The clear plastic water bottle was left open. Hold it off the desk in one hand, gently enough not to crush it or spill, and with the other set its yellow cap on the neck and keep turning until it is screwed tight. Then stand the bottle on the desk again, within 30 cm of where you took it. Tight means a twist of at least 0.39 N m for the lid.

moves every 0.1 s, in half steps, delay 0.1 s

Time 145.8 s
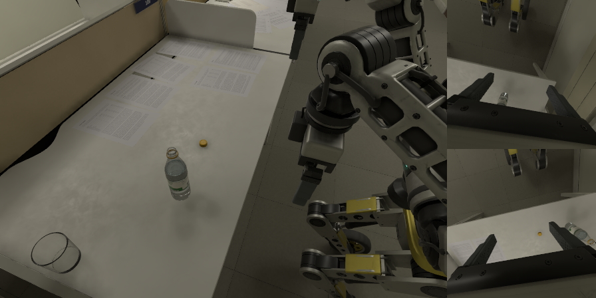C549 R550574409500600500466500406110e613554420 L537587314500600500466500406110e577556259

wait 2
L494502498504496501500
L487502494508492503500
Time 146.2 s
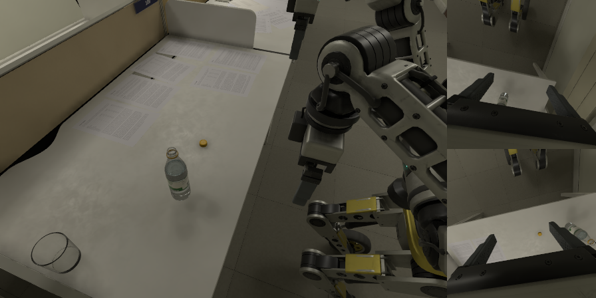C549 R550574409500600500466500406110e613554420 L536587314500600500466500406110e577556259

L480504489513486505500e509506480
L474506485520480505500e516508472
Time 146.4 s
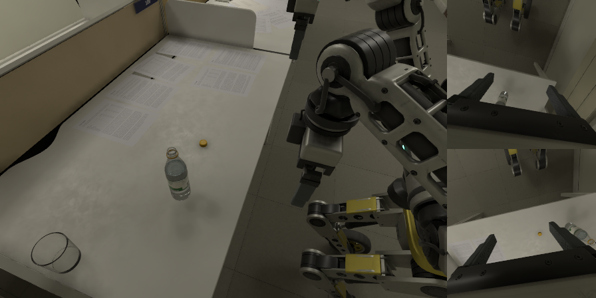C549 R550574409500600500466500406110e613554420 L535588313499600504470503405110e578557257

L468508481525474506500e517514463
L459510478531470508500e517522455
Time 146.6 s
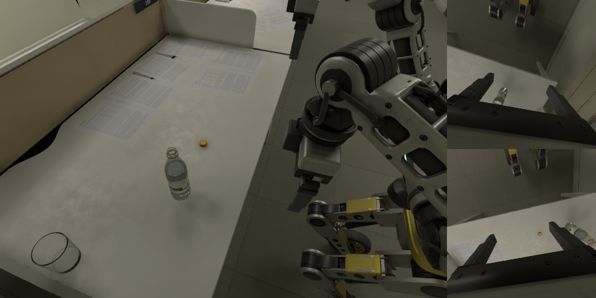C549 R550574409500600500466500406110e613554420 L531588312496599512478511403110e579558253

L452512473535466508500e519526450
L445514469540462507500e521532446
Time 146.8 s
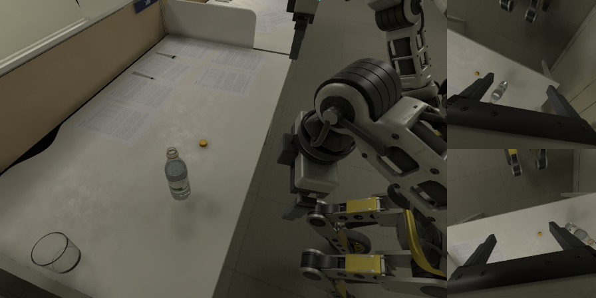C549 R550574409500600500466500406110e613554420 L527590309491597524490523403110e581561247

L440516465546458507500e521542444
L437518462551456505500e522550442
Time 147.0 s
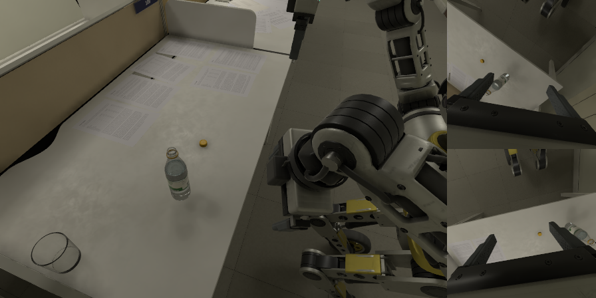C549 R550574409500600500466500406110e613554420 L520591305484591537504538408110e584566241

L433520460554454503500e519556443
L431526462556452502500e517564444
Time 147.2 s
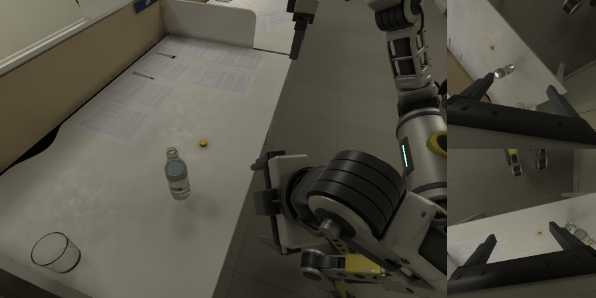C549 R550574409500600500466500406110e613554420 L513593301475582551518556419110e586572235

L430532464561454500500e514574448
L431538468565454497500e507580454
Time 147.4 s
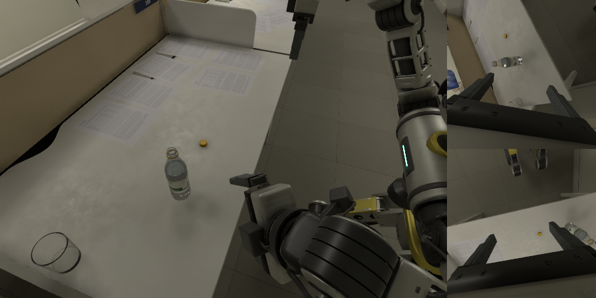C549 R550574409500600500466500406110e613554420 L505597297464569563531572439110e587580229

L432542475566456493500e502582463
L435548486567458489500
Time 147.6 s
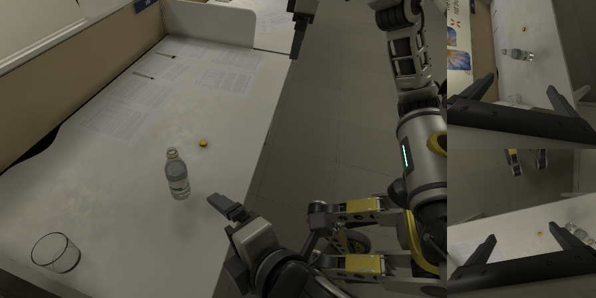C549 R550574409500600500466500406110e613554420 L498601294454553571542584465110e588589224

L437554498566460486500
L444556510567464485500
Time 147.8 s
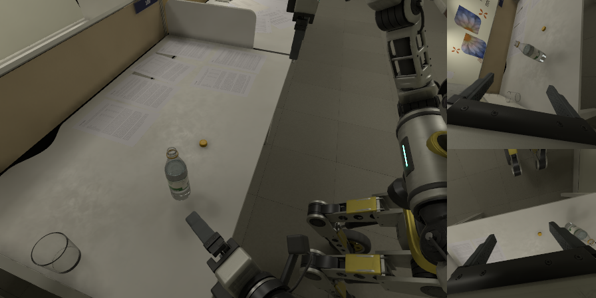C549 R550574409500600500466500406110e613554420 L491607293444536575549587495110e586599222

L451558526565468482500
L459558541561472481500
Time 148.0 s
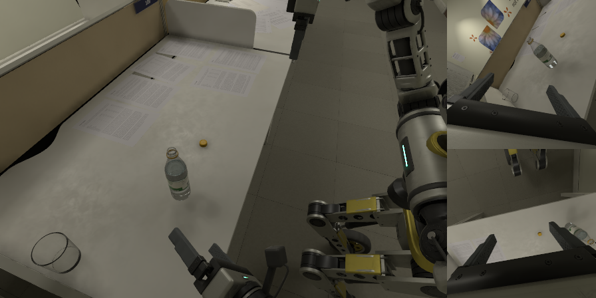C549 R550574409500600500466500406110e613554420 L485613295436521574554581523110e583609222

L467558552558476479500e463584515
L478554564554480478500
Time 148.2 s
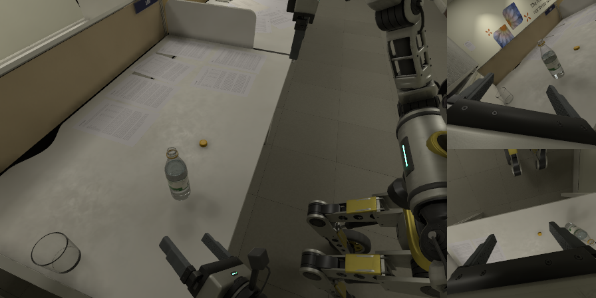C549 R550574409500600500466500406110e613554420 L481620300431509571556569546110e580619224

L484548577552482478500
L494548580546486478500
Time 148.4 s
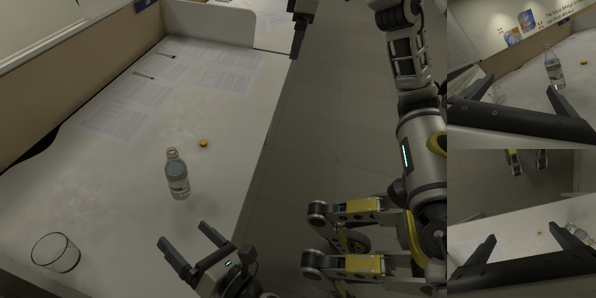C549 R550574409500600500466500406110e613554420 L479625308426501567558552563110e574625227

L503542579539490479500
L512536578534492482500e461544542
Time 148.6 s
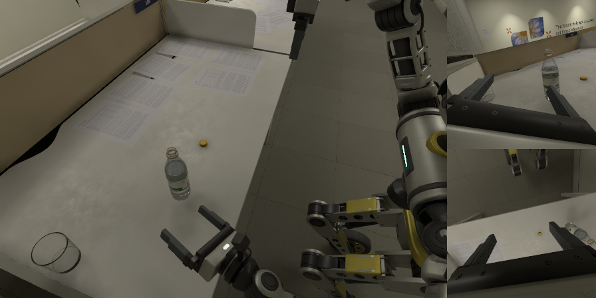C549 R550574409500600500466500406110e613554420 L478630317423496563558536573110e570630231

L517530575529494482500e463532540
L519522570526496486500e466524537
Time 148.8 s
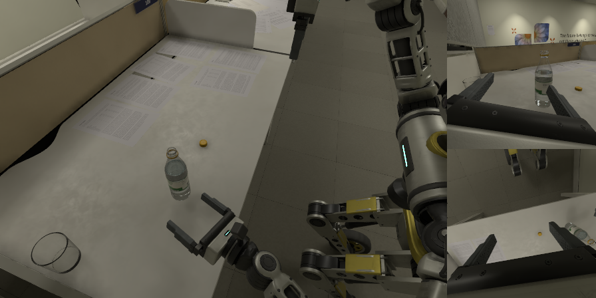C549 R550574409500600500466500406110e613554420 L480634325421494561558523578110e566634236

L519520561522496486500e469518534
L519516551517498489500e475512530
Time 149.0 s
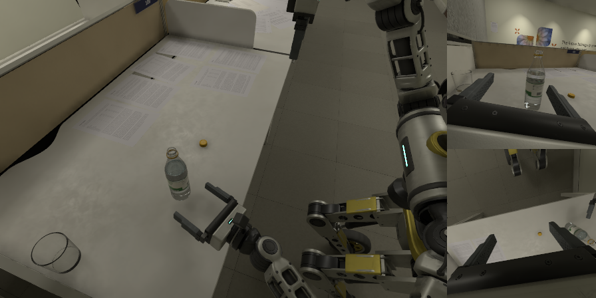C549 R550574409500600500466500406110e613554420 L482636333419493559558512581110e562636240

L517510542511500491500e481510525
L514508532509500492500e485506520
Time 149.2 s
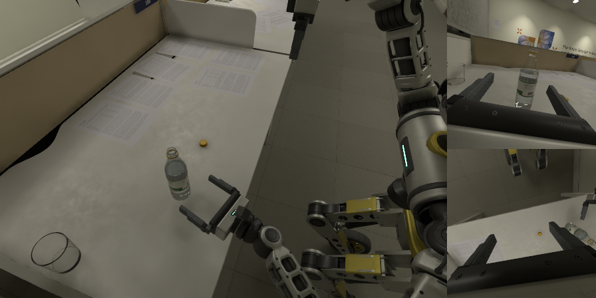C549 R550574409500600500466500406110e613554420 L484638338419493558558505582110e560637243

L509506522506500496500e489502513
L505502510
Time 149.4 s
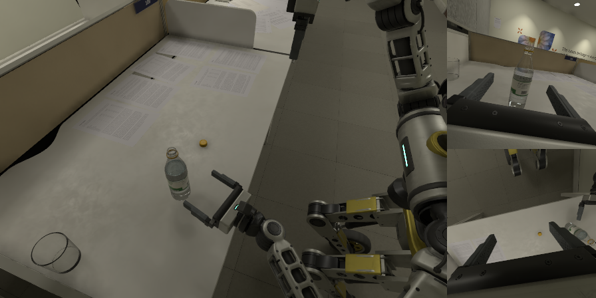C549 R550574409500600500466500406110e613554420 L485639342418493557558501582110e559638244

L501500503
L500500500500500500500
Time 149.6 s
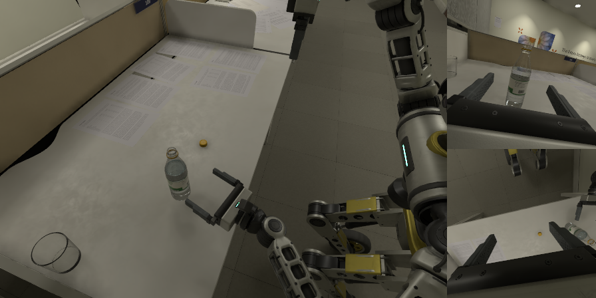C549 R550574409500600500466500406110e613554420 L486639342418493557558500582110e559638244

hold
L500500500
R498502499 L497502501
R492512499501500503500 L491504508
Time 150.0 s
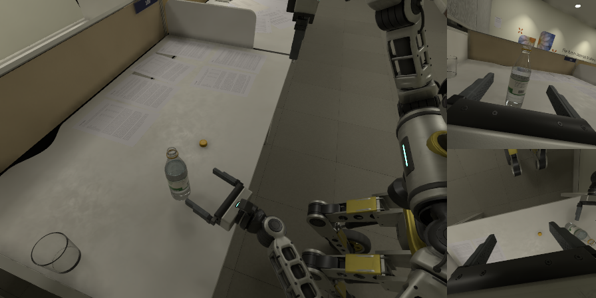C549 R550574409500600500466500406110e613554420 L486639342418493557558500582110e559638245

R481524500501498504495 L480508514
R468540502502498507500 L466514524
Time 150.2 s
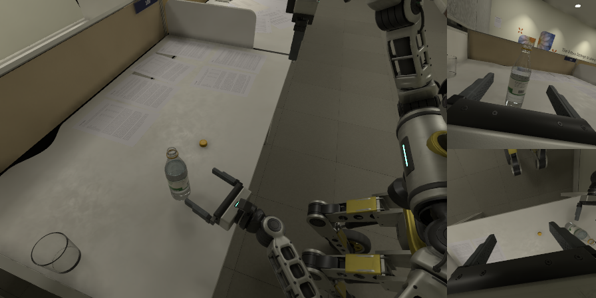C549 R549576409499600500466500406108e613554421 L484639343418493557558500582110e557639247

R455558502503498510495 L453516533501500498495
R443576500504498512500 L444514540
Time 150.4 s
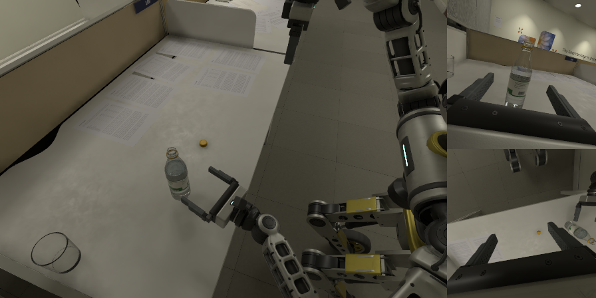C549 R545581410496600501467500406100e612556423 L480641347418493557558500582108e555641251

R432590500504496514495e481522513 L442510541500500500495
R426598500505496516500e471532516 L442502540
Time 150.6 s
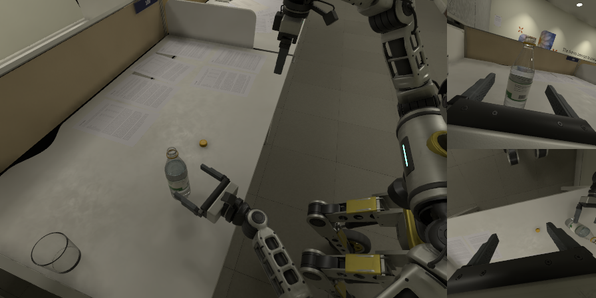C549 R538591409491600503468500405095e609558424 L474642351418493557558500582100e552643258

R422600499504496518495e464542519 L447498537500498500495
R422600501504496518500 L456496531
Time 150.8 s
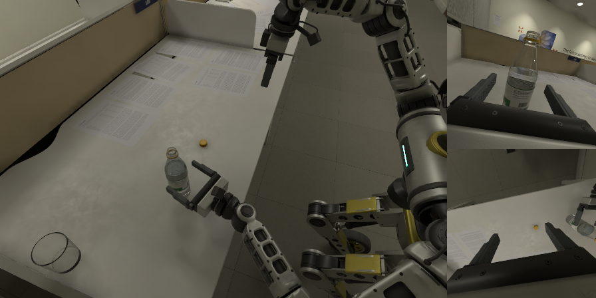C549 R530602409485599505469500405090e605563426 L467642356418493557557500582095e549644264

R422600501504496518495 L467498523500500500495
R422600499504494518500 L479498512
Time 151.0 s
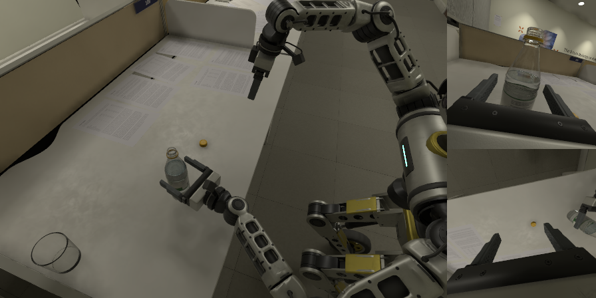C549 R521613410478597506471499404085e601568427 L463642359418493557557500582090e547644268

R422600501504496518495 L489500507500500500495
R422598501506496519500
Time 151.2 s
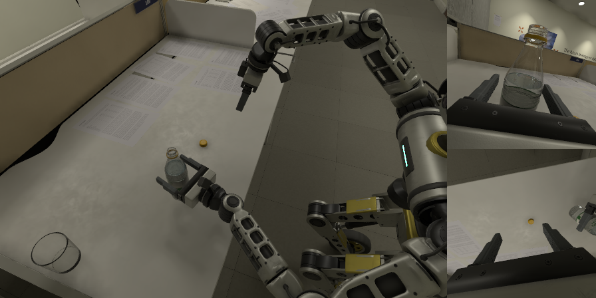C549 R513624410472596507473499404080e596573427 L461642360418493557557500582085e547644270

R422598499506496519495 L499498502500500500495
R426596500505496516500
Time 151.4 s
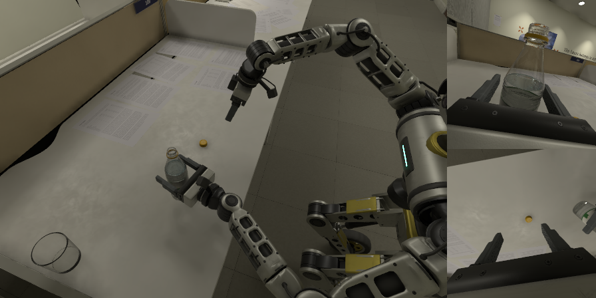C549 R504635410465593509474499403075e591580425 L460642360418493557557500582080e547644270

R432588500505496516495 L500500500500500500495
R441572499504496514500
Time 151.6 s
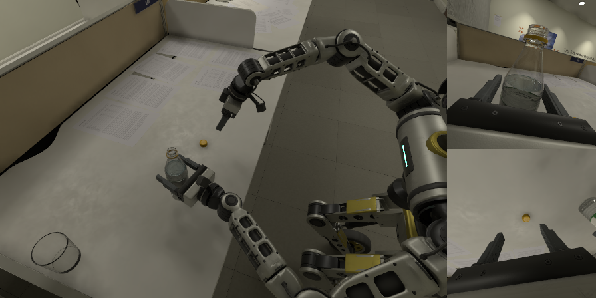C549 R496646410460591510476500403070e586587423 L460642360418493557557500582075e547644270

R454554499502498511495 L500500500500500500495
R470538502504500508500
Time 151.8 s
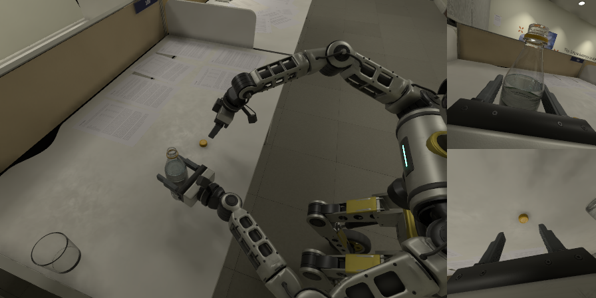C549 R490653409456589510477500403065e583593420 L460642360418493557557500582070e547644270

R482522502502500505495e491528497 L500500500500500500495
R492510499
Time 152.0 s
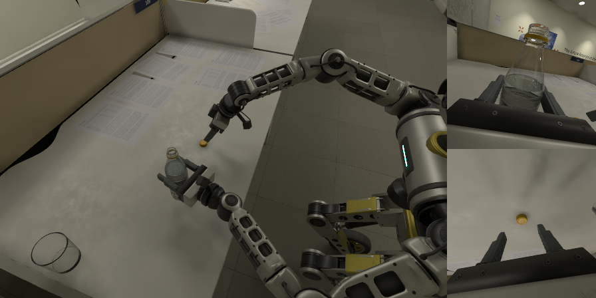C549 R487657410454588511477501403060e582596420 L460642360418493557557500582065e547644270

R497502501 L500500500500500500495
hold
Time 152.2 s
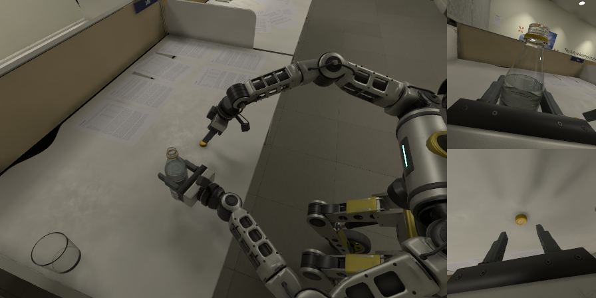C549 R487658410453588511477500403060e582596420 L460642360418493557557500582063e547644270

L500500500500500500495
R500502500
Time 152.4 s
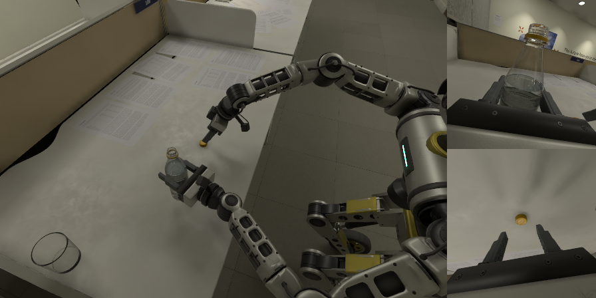C549 R487658410453587511477500403060e582596420 L460642360418493557557500582061e547644270

R495512502500500500497 L500500500500500500495
R489526502500500500492
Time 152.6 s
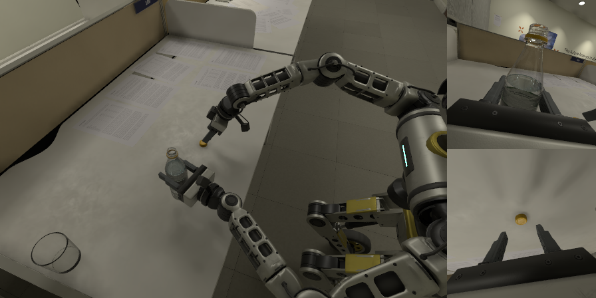C549 R487658410453587511477500403060e581597419 L460642360418493557557500582059e547644270

R482538502 L500500500500500500495
R482544502500500500496
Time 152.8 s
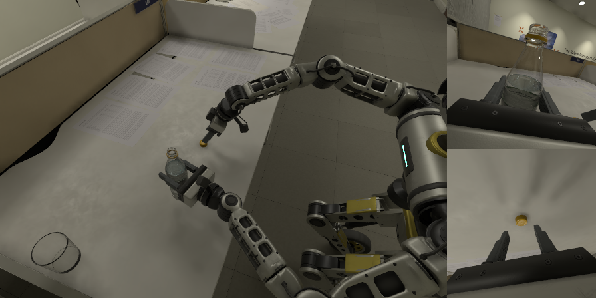C549 R485661410453587511477500403052e580601418 L460642360418493557557500582058e547644270

R485542501 L500500500500500500504
R489534502
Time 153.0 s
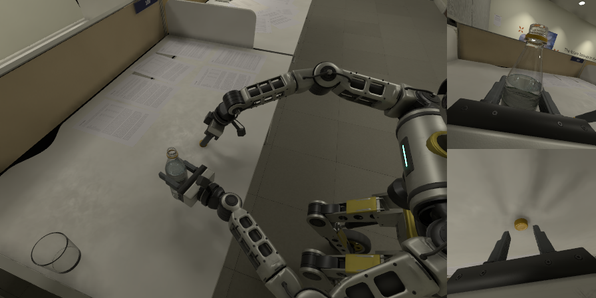C549 R483667410453588511477500403048e579606415 L460642360418493557557500582058e547644270

R493522502
R495512502
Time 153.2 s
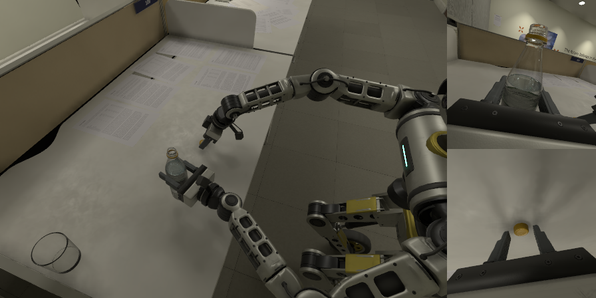C549 R482670411453588511477500403048e578609414 L460642360418493557557500582057e547644270

hold
R498504499500500500470
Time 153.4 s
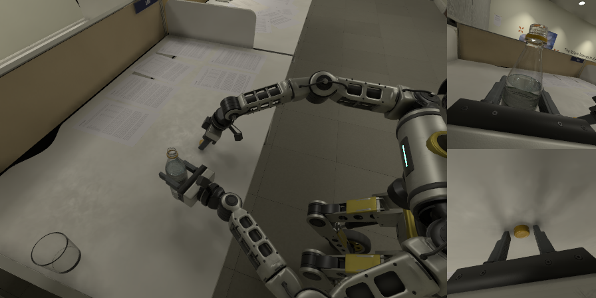C549 R482670411453587511477500403048e578609414 L460642360418493557557500582057e547644270

hold
hold
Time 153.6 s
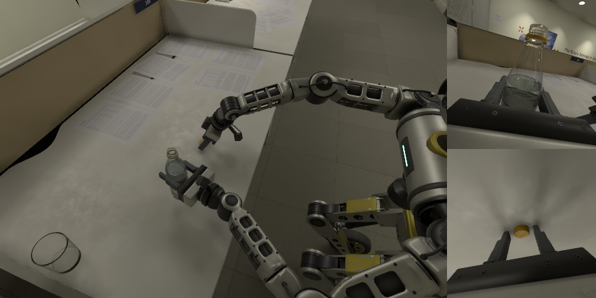C549 R481670411453587511478500403034e578609413 L460642360418493557557500582057e547644270

R500506500
hold
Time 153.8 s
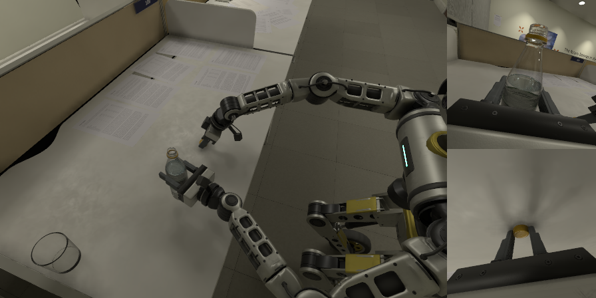C549 R481670411453587511478500403030e578609413 L460642360418493557557500582057e547644270

hold
R502494501 L500496500
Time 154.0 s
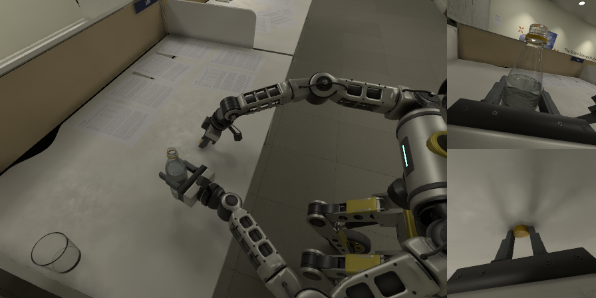C549 R481670411453587511478500403030e578609413 L460642360418493557557500582057e547644270

R503480499 L502490501
R507456498500502500500 L505484504500502500500
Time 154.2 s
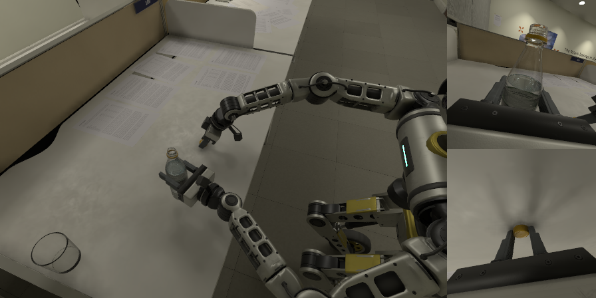C549 R482670411453588511477500403030e578608414 L460642360418493557557500582057e547643270

R514438496500504500500 L510478508500504500500
R523418495500506500500 L520476515500506500500
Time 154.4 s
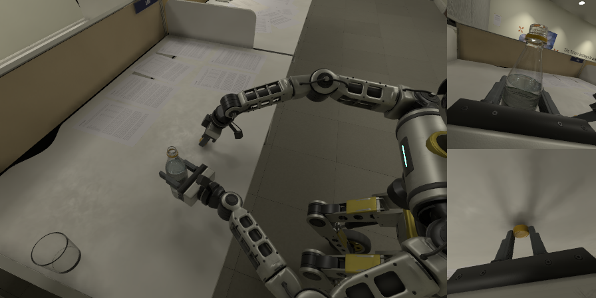C549 R482664410453587511477500403030e579603416 L461640361419493558558500582057e546642269

R532404494500508500500 L530474523500508500500
R539394490500510500500 L544476532500510500500e496480494
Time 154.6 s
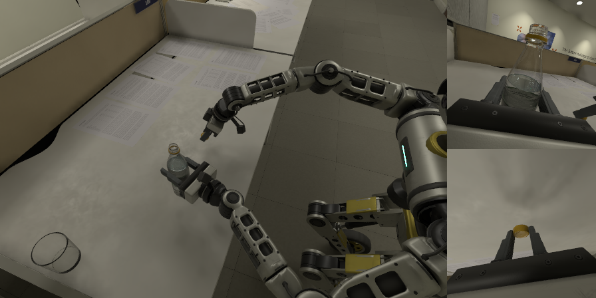C549 R485654410453587513474500403030e582594418 L464638363420493560560500580057e546640269

R542392489498512499500 L554478541500514500500e494482498
R544390490498514499500 L565484550500518500500e495490502
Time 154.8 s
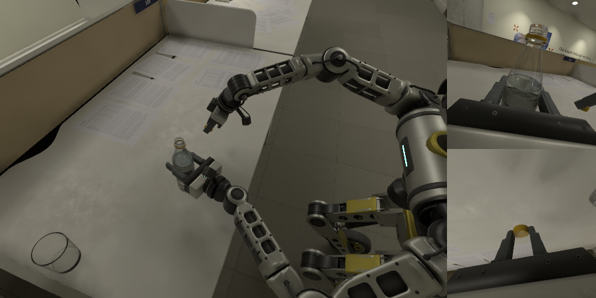C549 R490642408453587515470500405030e586585420 L469635367423494563563500577057e545638268

R544390488501514498500 L576490557500520500500e496496505
R544390488501512498500e534434488 L582492562501522503500e497500509
